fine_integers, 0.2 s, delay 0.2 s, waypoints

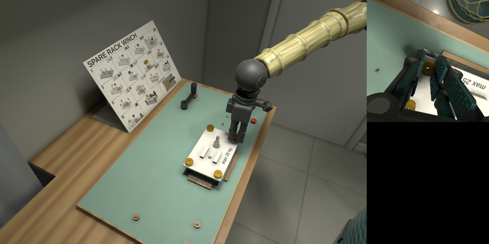R 570 -120 93, -1 1 -100, -39 92 1, 20. Camera 308 439 701, 49 -54 -69, -73 -69 2
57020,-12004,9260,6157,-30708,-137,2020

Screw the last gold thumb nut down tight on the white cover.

57032,-11957,9199,-6722,-30599,-142,1075
